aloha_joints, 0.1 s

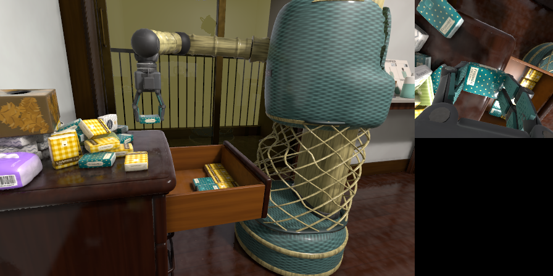R joints 93 10 82 93 -88 -83 -22, 692 185 727, 0 -1 -100, -97 -24 0, 66. Torso joints 452. Base. Camera 580 924 872, -12 -95 -29, -99 12 3
[1.621, 0.181, 1.430, 1.616, -1.528, -1.442, -0.381, 0.59, 0.452, 0.000, 0.000, 0.000]

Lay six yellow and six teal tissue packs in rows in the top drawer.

[1.654, 0.186, 1.460, 1.634, -1.495, -1.476, -0.362, 0.58, 0.453, 0.000, 0.000, 0.000]
